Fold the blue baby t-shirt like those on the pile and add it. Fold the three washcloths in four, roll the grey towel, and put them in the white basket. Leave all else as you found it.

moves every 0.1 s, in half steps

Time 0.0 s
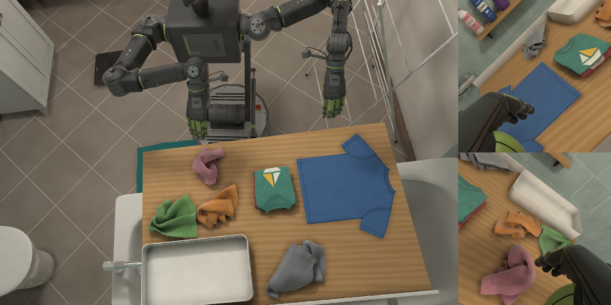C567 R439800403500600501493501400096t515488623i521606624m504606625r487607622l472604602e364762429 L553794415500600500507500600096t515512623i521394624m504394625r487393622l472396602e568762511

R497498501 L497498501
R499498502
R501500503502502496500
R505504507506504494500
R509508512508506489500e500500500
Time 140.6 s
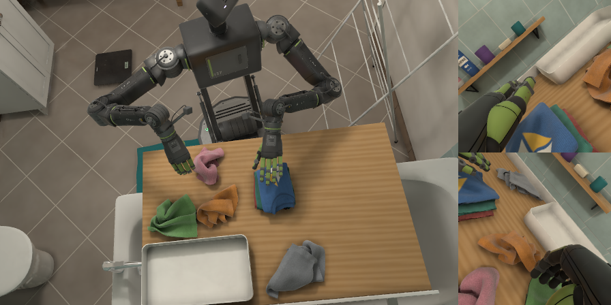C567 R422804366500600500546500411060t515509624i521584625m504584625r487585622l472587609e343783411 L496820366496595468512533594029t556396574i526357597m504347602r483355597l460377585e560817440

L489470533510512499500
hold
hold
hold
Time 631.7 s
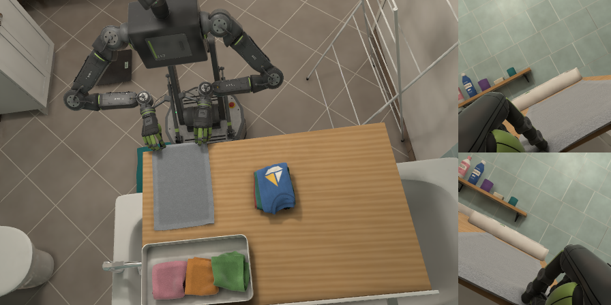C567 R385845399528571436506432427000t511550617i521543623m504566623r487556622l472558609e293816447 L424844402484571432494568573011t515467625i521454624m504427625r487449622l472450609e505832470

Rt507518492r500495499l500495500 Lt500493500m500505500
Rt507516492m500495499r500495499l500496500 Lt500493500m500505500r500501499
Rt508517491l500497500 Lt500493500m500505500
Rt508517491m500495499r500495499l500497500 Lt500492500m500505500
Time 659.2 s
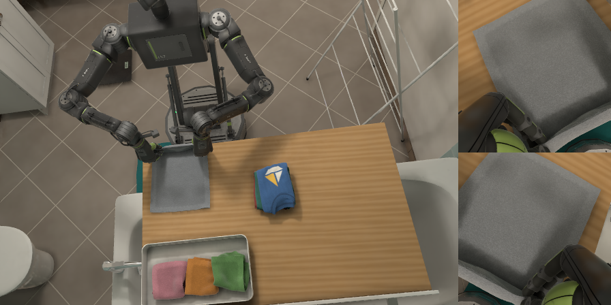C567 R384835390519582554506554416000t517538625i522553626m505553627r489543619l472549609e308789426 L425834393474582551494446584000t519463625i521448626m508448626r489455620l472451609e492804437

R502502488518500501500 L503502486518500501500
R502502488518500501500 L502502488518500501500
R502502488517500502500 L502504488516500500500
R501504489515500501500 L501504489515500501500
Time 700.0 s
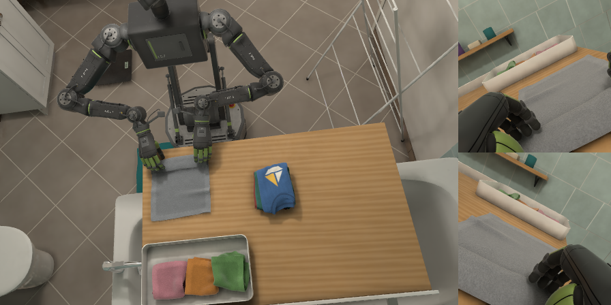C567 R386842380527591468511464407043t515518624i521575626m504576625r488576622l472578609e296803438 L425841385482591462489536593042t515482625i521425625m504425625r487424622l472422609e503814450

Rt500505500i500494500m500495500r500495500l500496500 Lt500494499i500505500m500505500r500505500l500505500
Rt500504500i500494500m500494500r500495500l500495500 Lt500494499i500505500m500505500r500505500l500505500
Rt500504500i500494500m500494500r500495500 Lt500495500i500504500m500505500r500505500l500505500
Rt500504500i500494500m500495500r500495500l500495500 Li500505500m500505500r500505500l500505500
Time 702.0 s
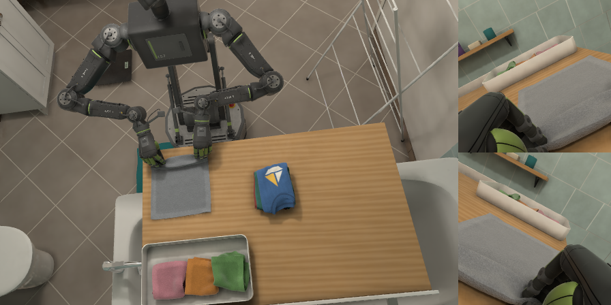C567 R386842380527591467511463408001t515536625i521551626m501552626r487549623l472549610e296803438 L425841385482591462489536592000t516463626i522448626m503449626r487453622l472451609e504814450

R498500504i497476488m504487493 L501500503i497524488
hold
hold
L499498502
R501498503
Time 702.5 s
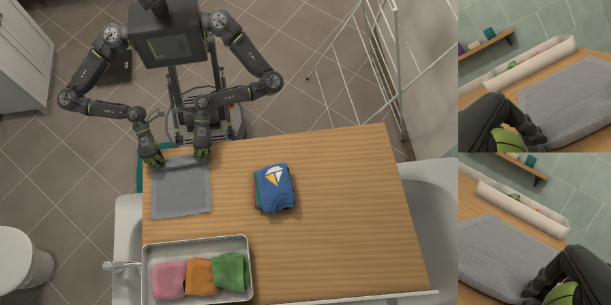C567 R386842380527591468511464408001t516536625i522551626m504553627r487548623l472549610e295803438 L425841385482591462489536592000t518462626i522447626m508448626r487453621l472451609e504814451

hold
R501498503 L498496504
R501498503
R500496504 L501496503
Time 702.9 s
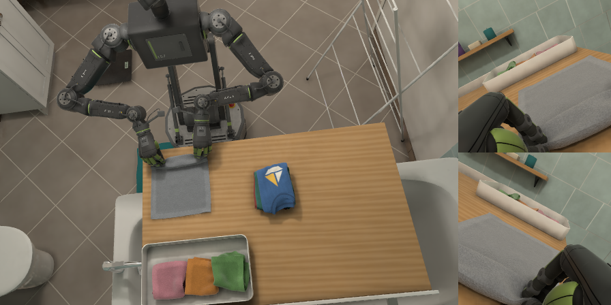C567 R386841380527591468511464408001t516536625i522551626m504553627r487548623l472549610e295803438 L425840385482591462489536592000t518462626i522447626m508448626r487453621l472451609e503814450

L501496503
R501496503
R501494503 L501496503
L501494503
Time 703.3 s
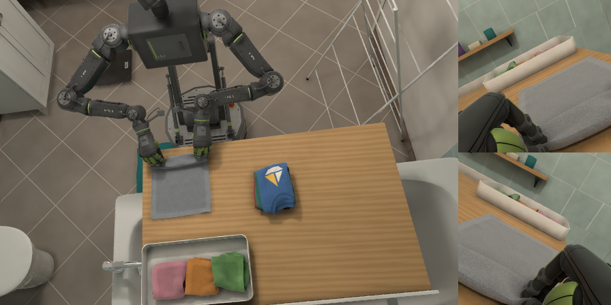C567 R386841381527591468511464407001t516536625i522551626m504553627r487548622l472549610e295803438 L425840385482591462489536592000t518462626i522447626m508448626r487453621l472451609e504814450

hold
hold
L499498502
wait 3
R499496511504500500500 L501496510504502500500
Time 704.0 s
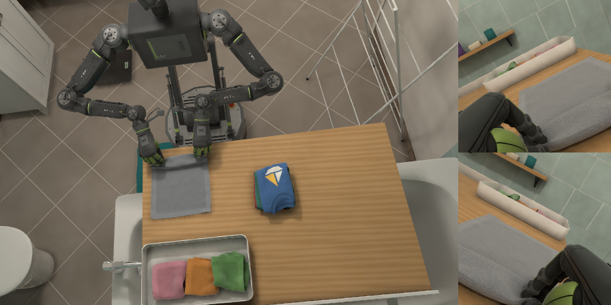C567 R386841381527591468511464407001t516536625i522551626m504553627r487548622l472549610e295803438 L425840385482591462489536592000t518462626i522447626m508448626r487453621l472451609e504814450

R497496519508500502500 L501496519508502502500
R496496520510500503500 L500494521511500501500
R498494521511500501500 L500494521511500501500
R498494521511502501500 L500494521511502501500
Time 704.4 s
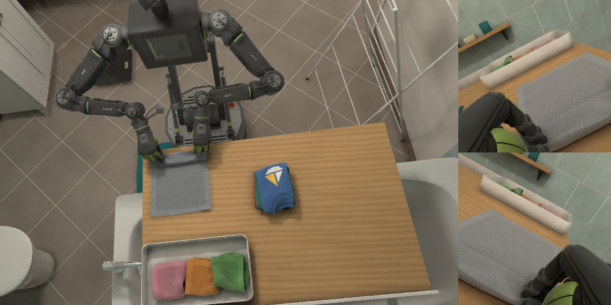C567 R385840385526593474511471405001t516536625i522550626m504553627r487547622l472549610e294801438 L425839389481593469489529595000t518462626i522447626m508448626r487453621l472451609e504813450

R497494519511502501500 L501494519511502501500
R498494517513500500500 L500494516512500502500
R498494517517500502500 L500494516515500501500
R499492518517500502500 L499492518518500501500
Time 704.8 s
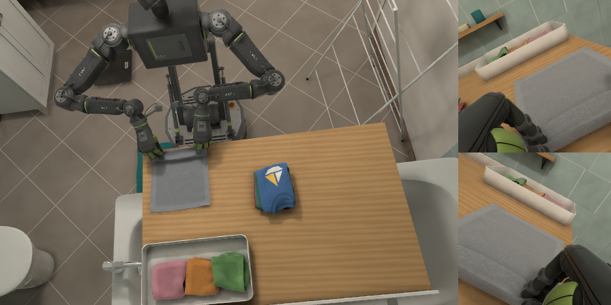C567 R385839389525595484511481402001t516536625i522550626m504553626r488547622l472549610e294799438 L425838393479595478489520597000t518462626i522447626m508448626r487453621l472451609e505811450

R500492516517500502500 L500492516518500501500
R500492513517500502500 L500492513517500502500e499484490
R499490511517500502500m501486493 L499490511519500503500
R499490506521500502500e507474488 L502490505522500501500
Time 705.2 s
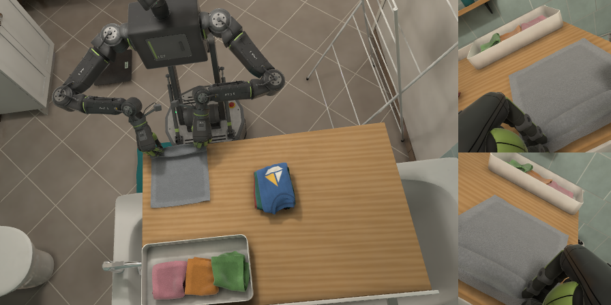C567 R385838392523597496511494401001t516536625i522550626m504552626r488547622l472549610e295796436 L425837397478597492489506599000t518462626i522447626m508448626r487453621l472451609e504809448

R499490497528500504500e511472483 L501490498527500501500
R501490494529500504500 L501488494528500504500
R502488492529500502500 L502488492528500504500
R500490491529500502500 L503488490529500502500
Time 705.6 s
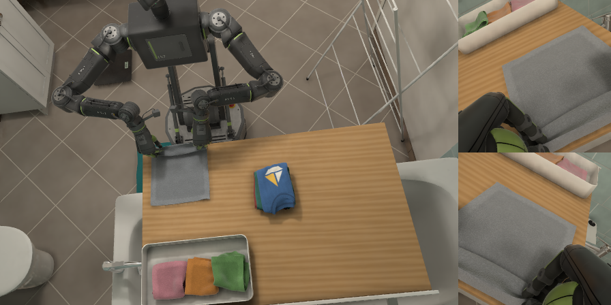C567 R385836392521596517511515402001t516535625i521550626m504552626r488547622l472549610e298791432 L425835396476596512489485598000t518462626i522447626m508448626r487453621l472451609e502805444

R501488489528500504500 L502490488529500502500
R500492487528500504500 L501492485526500503500
R502494483526500503500 L502494483526500503500
R503494481526500503500 L502494483526500503500
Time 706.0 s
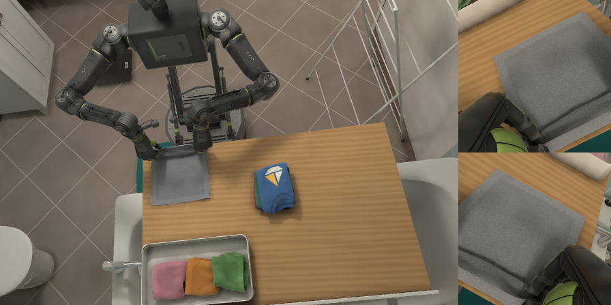C567 R385835389519591537510536407000t515535625i521550625m504551626r488547622l472549610e304790428 L425833393474591532489464593000t518462626i522447626m508449626r487453621l472451609e497803440

R502494480525500504500 L503494481526500503500
R501496482525500504500 L503496481526500503500
R502498480524500502500 L502498480523500503500
R502500480521500502500 L502500480520500502500
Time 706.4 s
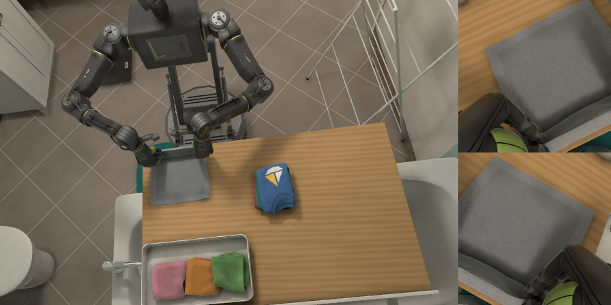C567 R385834385517582554509554416000t515535625i521549625m504551626r488547622l472549610e311789424 L425832389471582549491447584000t518462626i522447626m508449626r487453621l472451609e492801436

R502500480519500503500 L503502481518500501500
R502502480517500502500 L503502481518500501500
R501504482515500501500 L502504480517500502500
R501504482515500501500 L502504480515500501500
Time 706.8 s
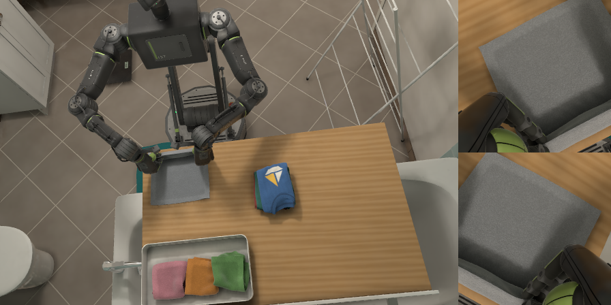C567 R385834381516575564509564423000t515535625i521549625m504551626r488547622l472549610e319789421 L426833386471575559491436577000t518462626i522447626m508449626r487453621l472451609e485799432

R502504483517500502500 L502504483515500501500
R501504485512500502500 L501504485513500500500
R500504487509500500500 L503504486509500500500
R500504487509500500500 L502504488509500500500
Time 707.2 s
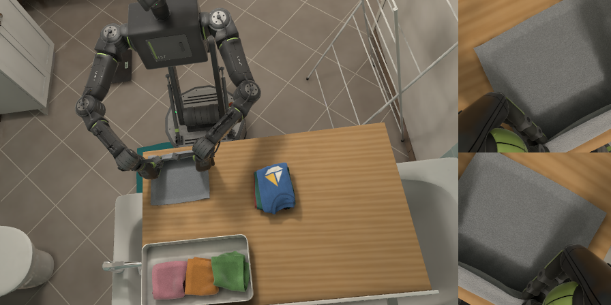C567 R386836377515567572508572431000t515535625i521549625m504551625r488547622l472549610e327789418 L426834381470567568492428569000t518462626i522447626m508449626r487453621l472451609e479798430

R502504488508500502500 L501506489509500500500
R502506488508500502500 L501506489507500499500
R500504491508500502500 L501504489506500501500
R500502496 L501502494
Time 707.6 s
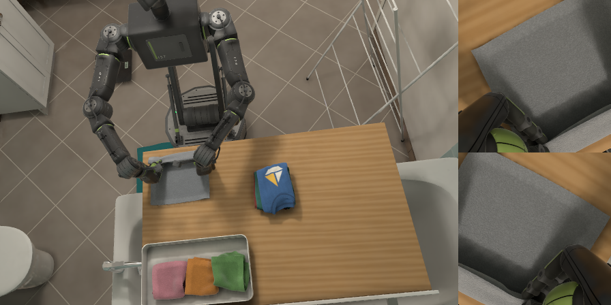C567 R386837374515562577507577437000t515535625i521549625m504551626r488547622l472549610e335789417 L426835378469562572493423564000t518462626i522447626m508449626r487453621l472451609e473796428

hold
L500498504500500500500
hold
L501498503
